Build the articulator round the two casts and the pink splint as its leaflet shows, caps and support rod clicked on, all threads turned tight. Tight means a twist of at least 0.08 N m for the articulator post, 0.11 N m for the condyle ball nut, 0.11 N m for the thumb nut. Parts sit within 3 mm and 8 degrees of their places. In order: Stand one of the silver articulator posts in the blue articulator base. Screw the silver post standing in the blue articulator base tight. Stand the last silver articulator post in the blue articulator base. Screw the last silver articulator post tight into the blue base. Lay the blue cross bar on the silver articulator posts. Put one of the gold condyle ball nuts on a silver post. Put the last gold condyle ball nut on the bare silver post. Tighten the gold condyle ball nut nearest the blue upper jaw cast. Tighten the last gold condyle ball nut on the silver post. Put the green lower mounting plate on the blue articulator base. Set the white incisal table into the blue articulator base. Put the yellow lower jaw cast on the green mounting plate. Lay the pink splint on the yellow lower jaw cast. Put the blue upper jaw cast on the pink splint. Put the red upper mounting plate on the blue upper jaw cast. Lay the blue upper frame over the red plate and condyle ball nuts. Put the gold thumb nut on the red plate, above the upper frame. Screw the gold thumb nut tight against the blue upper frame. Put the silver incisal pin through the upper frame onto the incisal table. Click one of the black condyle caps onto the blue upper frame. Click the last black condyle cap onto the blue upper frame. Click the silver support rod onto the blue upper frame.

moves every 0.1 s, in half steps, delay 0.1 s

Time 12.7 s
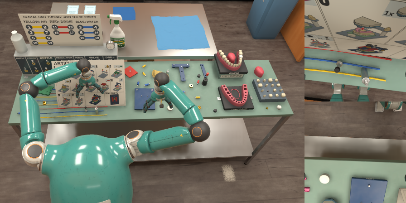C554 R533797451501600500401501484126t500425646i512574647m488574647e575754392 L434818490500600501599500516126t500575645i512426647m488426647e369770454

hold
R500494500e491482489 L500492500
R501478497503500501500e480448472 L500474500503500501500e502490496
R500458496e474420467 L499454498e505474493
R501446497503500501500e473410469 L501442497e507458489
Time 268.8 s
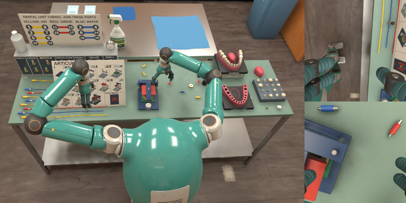C554 R552819522500600500581500559094t500443645i512554647m488553646e616773485 L444773445500600500496500600053t500536645i512466647m488465647e401744390

R612538535500432500500t500506500i500488500m500488500
R613542532500432500500t500507500i500488500m500488500
R612542531500432500500t500508500i500488500m500488500
R612542531500432500500t500509500i500488500m500488500
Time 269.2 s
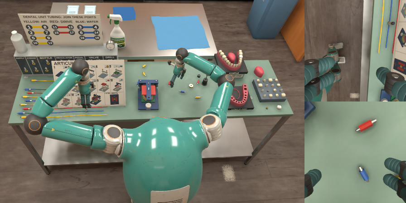C554 R574826528500600500548500588076t500449645i512542647m488541647e632775479 L444773445500600500496500600053t500536645i512466647m488465647e401744390

R607540531500436500500t500509500i500488500m500488500
R586532525499448498500t500509500i500488500m500489500
R560524516502462499500t500510500i500495500m500495500
R530512508502480499500t500512500i500495500m500496500
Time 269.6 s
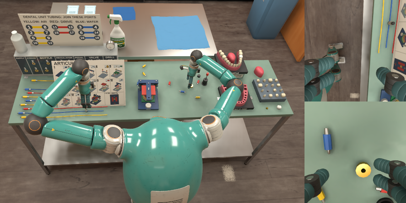C554 R594834533500600500507500600052t500460646i512528647m488528647e640777474 L444773445500600500496500600053t500536645i512466647m488465647e401744390

R511504503t500512500m500498500
R500500500500498500500t500502499i500496499m500496499
Rt500509498i500490498m500490498
Rt500502500i500499500m500499500
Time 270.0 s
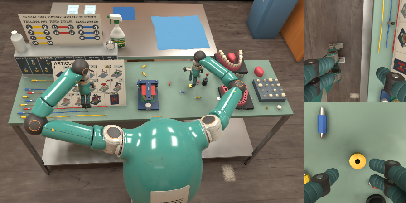C554 R597835534500600500501500600036t500470645i512523646m488523646e641777473 L444773445500600500496500600053t500536645i512466647m488465647e401744390

R500502500t500511498i500494499m500494499
R498520504t500499501i500503501m500503501
R496542505499500498500t500500501i500504501m500504501
R497548502
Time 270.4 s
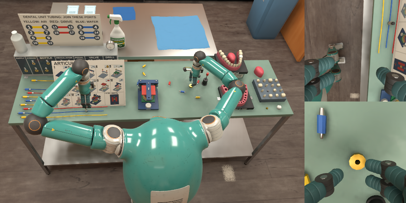C554 R596839534500600500501500600030t500475645i512522646m488522646e640779474 L444773445500600500496500600053t500536645i512466647m488465647e401744390

R498540501
R500524500i500501500
hold
hold
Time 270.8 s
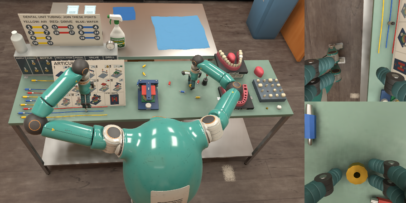C554 R596845534500600500501500600033t500474646i512525647m488525647e639782474 L444773445500600500496500600053t500536645i512466647m488465647e401744390

hold
Rt500505500i500495500m500495500
R502502499500502500500
Rt500505500i500495500m500495500
R502502499500500500500t500502500i500498500m500498500
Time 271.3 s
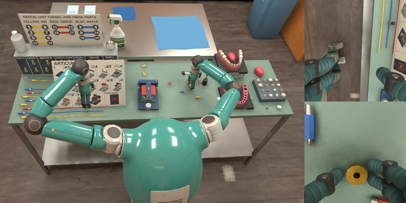C554 R596845534500600500502500600025t500479646i512521647m488521647e639782474 L444773445500600500496500600053t500536645i512466647m488465647e401744390

Rt500507498i500495499m500495499
Rt500513496i500491497m500490497
Rt500516494i500487496m500487496
R500498500m500487496
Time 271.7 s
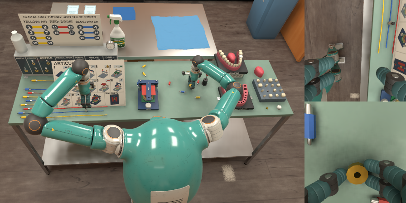C554 R596845534500600500502500600019t500483645i512518646m488519646e639782474 L444773445500600500496500600053t500536645i512466647m488465647e401744390

R500486500
R495470499t500509497i500493498m500491497
R465454488500506500500t500508497i500494498
R435446475500512500500m500492497
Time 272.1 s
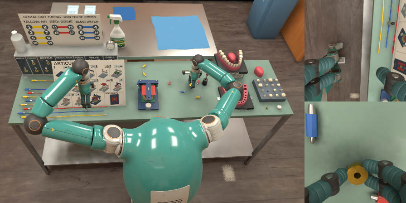C554 R595841534500600500503500600018t500482645i512517646m488519646e639779474 L444773445500600500496500600053t500536645i512466647m488465647e401744390

R410448464500518500500t500507497i500495498m500493498
R400454458500520500500
R396458456498522501500
R396458456498522501500
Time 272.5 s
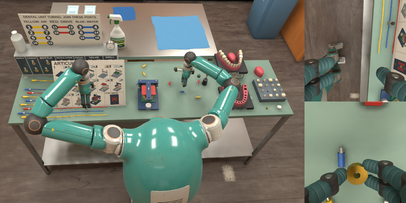C554 R576830526501600500516500599019t500482645i512517646m488519646e631777479 L444773445500600500496500600053t500536645i512466647m488465647e401744390

R396458456500522500500t500509497i500494499m500492498
R396456456500522500500t500510497
R396456456500522500500i500494498
R399458456500520500500t500509497
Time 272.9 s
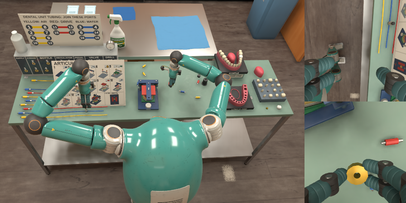C554 R554821517500600500532500595019t500482645i512517647m488519647e617774485 L444773445500600500496500600053t500536645i512466647m488465647e401744390

R399458456498520501500t500507497i500494498
R405460458498520501500t500507498i500495499m500493498e424458511
R424468467500516500500t500506498i500496499e438456505
R445476476501512502500t500507498e454472503
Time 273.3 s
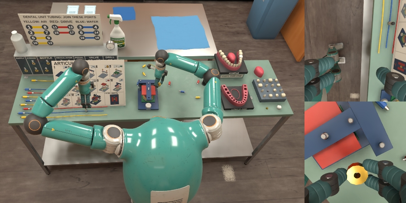C554 R531811507501600500546500589019t500482645i512517647m488519647e601766488 L444773445500600500496500600053t500536645i512466647m488465647e401744390

R472492488t500506498m500494498
hold
R500498500500500500500i500497499m500495498
Rt500505498
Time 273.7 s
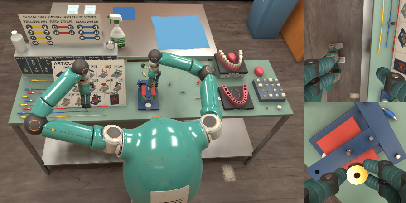C554 R527810506500600500549500587019t500482645i512518647m488519647e598765488 L444773445500600500496500600053t500536645i512466647m488465647e401744390

R497500499500494500500
R496502500500464500500
R493504500500430500500t500507498i500496499
R491506500500414500500i500495498m500494498
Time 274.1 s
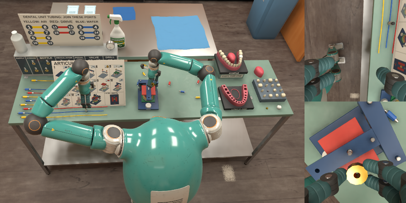C554 R527811506500600500532500595020t500482645i512518647m488519646e597766488 L444773445500600500496500600053t500536645i512466647m488465647e401744390

R488506500500412500500t500509497i500494498m500492498
R488506500500412500500i500493498
R490506499500412500500t500510496m500491497
R493506500500412500500
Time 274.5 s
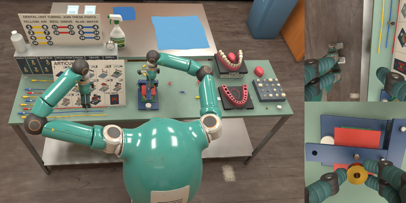C554 R524812505500600500468500595019t500482645i512517646m488519647e595767489 L444773445500600500496500600053t500536645i512466647m488465647e401744390

R493508500500416500500t500509497i500494498m500492497
R493512500500440500500
R495516499500466500500
R497512499500484500500t500507497i500495498m500493498
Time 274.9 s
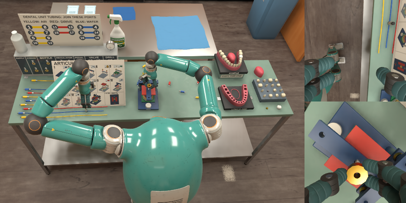C554 R523814505500600500425500566019t500482645i512517646m488519646e594768489 L444773445500600500496500600053t500536645i512466647m488465647e401744390

Rt500505498i500497499m500495499
R500500500
Rt500506498i500496499m500494498
R500502500t500507498m500493498
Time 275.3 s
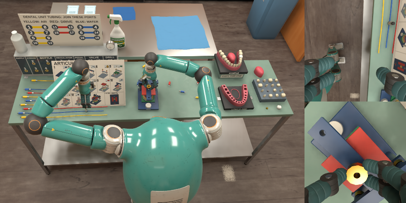C554 R523815505500600500422500563019t500482645i512517646m488519647e594769489 L444773445500600500496500600053t500536645i512466647m488465647e401744390

R500506500
R500510500
R500514500
R499514498
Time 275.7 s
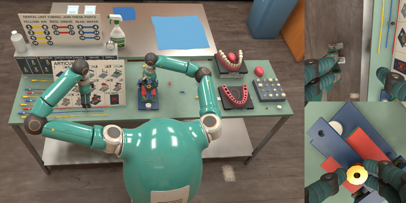C554 R523817505500600500423500563019t500482645i512517646m488519647e594770489 L444773445500600500496500600053t500536645i512466647m488465647e401744390

hold
hold
R500504500500524500500t500508497i500495498
R500502500500550500500m500492498
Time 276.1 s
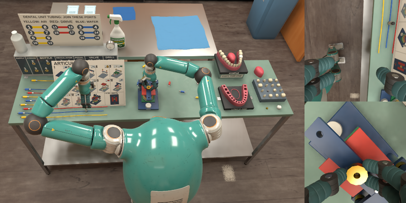C554 R522818505500600500427500568019t500482645i512517646m488519647e594770489 L444773445500600500496500600053t500536645i512466647m488465647e401744390

R498502501500578500500
R497502499500598500500t500509497i500494498m500492497
R497502499500608500500
R498502501500610500500m500492497
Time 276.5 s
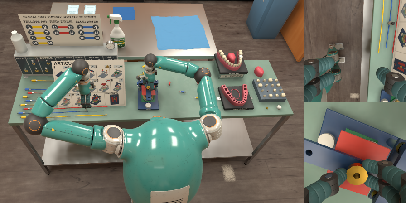C554 R522818505500600500474500597019t500482645i512517646m488518646e594770489 L444773445500600500496500600053t500536645i512466647m488465647e401744390

R498502501500612500500t500510496m500491497
R498500501500610500500t500511496i500493498
R498500501500610500500
R498502501500610500500m500490497
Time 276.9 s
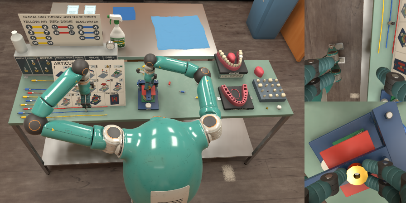C554 R522818505500600500553500585018t500482645i512517646m488518646e593770489 L444773445500600500496500600053t500536645i512466647m488465647e401744390

R498502501500610500500
R500500500500610500500
R500500500500610500500
R499502503500610500500
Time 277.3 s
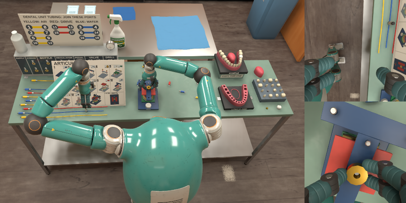C554 R522818506500600499598500520018t500482645i512517646m488518646e593770489 L444773445500600500496500600053t500536645i512466647m488465647e401744390

R499502503500610500500
R501502502502610499500
R501502502502608499500
R501500502500610500500
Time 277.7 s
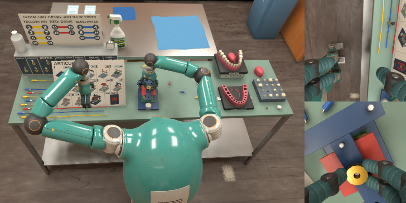C554 R522818506500600500576500435018t500482645i512517646m488518646e593770489 L444773445500600500496500600053t500536645i512466647m488465647e401744390

R501500502500610500500
R500502500500610500500
R500502500500610500500
R500502500500610500500
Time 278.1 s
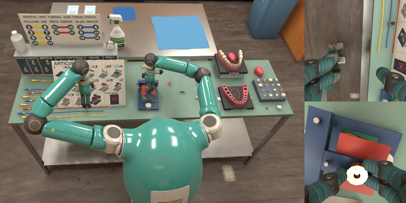C554 R522818506500600500514500401018t500482645i512517646m488518646e594770489 L444773445500600500496500600053t500536645i512466647m488465647e401744390

R502502499500610500500
R502502499500610500500
R500500500499610498500
R500500500499610498500
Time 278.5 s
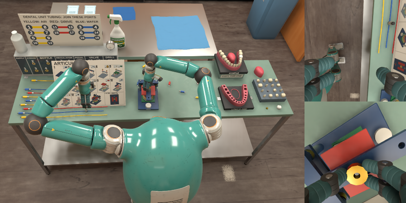C554 R522818506500600500438500421018t500482645i512517646m488518646e594770489 L444773445500600500496500600053t500536645i512466647m488465647e401744390

R500502500500610500500
R502502499502602499500
R502502499500564500500
R500502500500524500500
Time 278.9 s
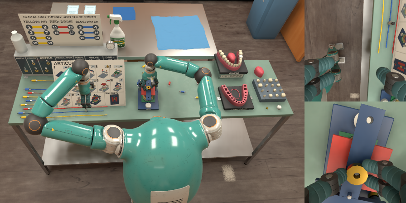C554 R522818506500600500401500485018t500482645i512517646m488518646e594770489 L444773445500600500496500600053t500536645i512466647m488465647e401744390

hold
hold
Rt500508497i500495498m500493498
R501500502t500503499i500498499m500498499
R501496502t500499500i500501500m500501500
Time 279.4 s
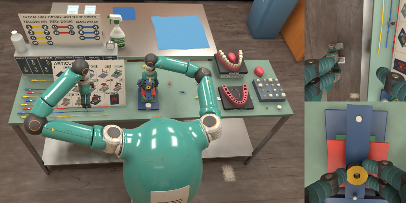C554 R522818506500600500401500489019t500482645i512517646m488519646e594770489 L444773445500600500496500600053t500536645i512466647m488465647e401744390

R499490503500498500500t500498500i500502500m500502500
R499486503500492500500t500497500i500503500m500503500
R498486501500480500500t500496500i500504500m500504500
R500494500500444500500m500502500
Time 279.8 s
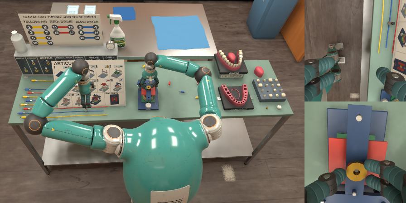C554 R522816506500600500402500482025t500479645i512520646m488522646e594769489 L444773445500600500496500600053t500536645i512466647m488465647e401744390

R498498501498410501500t500497500i500503500m500501500
R499500503498394501500
R498500501500388500500m500501500
R498500501501388502500
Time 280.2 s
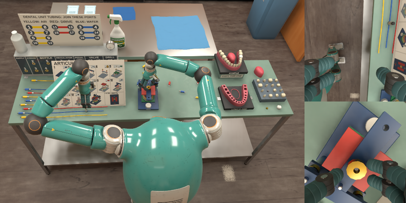C554 R522816506500600499447499415030t500476645i512523646m488523647e593769489 L444773445500600500496500600053t500536645i512466647m488465647e401744390

R498500501501390502500
R498500501500388500500
R497500499500388500500
R499500498500390500500
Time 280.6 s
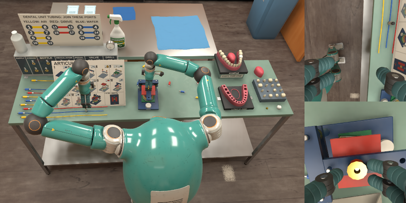C554 R522815506500600499516499401031t500476645i512523646m488524647e593769489 L444773445500600500496500600053t500536645i512466647m488465647e401744390

R499500498501390502500
R499500498501390502500
R499500498500388500500
R499500498500388500500
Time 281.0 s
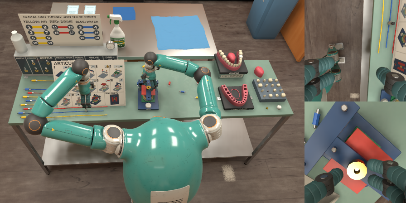C554 R522815506500600500583500445031t500476645i512523646m488524647e593769489 L444773445500600500496500600053t500536645i512466647m488465647e401744390

R499500498500390500500
R499500498500390500500
R499500498498388501500
R502500499498388501500
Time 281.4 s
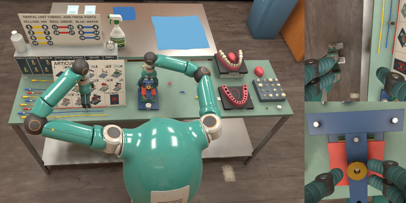C554 R521815506500600499597500523031t500476645i512523646m488524647e593769489 L444773445500600500496500600053t500536645i512466647m488465647e401744390

R502502499501388502500
R502500499501390502500
R502500499500390500500
R502500499500390500500
